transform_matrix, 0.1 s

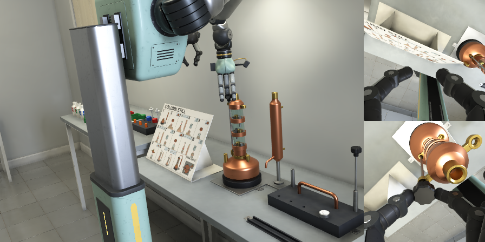R 420 54 365, -3 -4 -100, -62 -78 5, 23, tips 0 -21 145, 23 80 144, 0 20 146, -23 85 143. L 444 327 482, 0 -1 -100, 34 -94 1, 29, tips 0 24 145, 23 -102 129, 0 -23 147, -23 -102 129. Base. Camera -519 -1119 674, 50 83 -26, 83 -54 -11
right matrix: 0.785 -0.619 -0.027 0.420 -0.619 -0.784 -0.040 0.054 0.004 0.048 -0.999 0.365; gripper: 0.023; thumb: 0.000 -0.021 0.145; index: 0.023 0.080 0.144; middle: 0.000 0.020 0.146; ring: -0.023 0.085 0.143
left matrix: 0.941 0.338 0.000 0.444 0.338 -0.941 -0.014 0.327 -0.005 0.013 -1.000 0.482; gripper: 0.029; thumb: 0.000 0.024 0.145; index: 0.023 -0.102 0.129; middle: 0.000 -0.023 0.147; ring: -0.023 -0.102 0.129
base: 0.000 0.000 0.000

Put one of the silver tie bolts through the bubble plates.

right matrix: 0.656 -0.755 -0.022 0.421 -0.755 -0.655 -0.041 0.052 0.017 0.044 -0.999 0.364; gripper: 0.008; thumb: 0.000 -0.009 0.141; index: 0.023 0.080 0.145; middle: 0.000 0.003 0.139; ring: -0.023 0.088 0.140
left matrix: 0.941 0.338 0.000 0.444 0.338 -0.941 -0.013 0.327 -0.005 0.012 -1.000 0.482; index: 0.023 -0.102 0.130; middle: 0.000 -0.023 0.146; ring: -0.023 -0.102 0.130
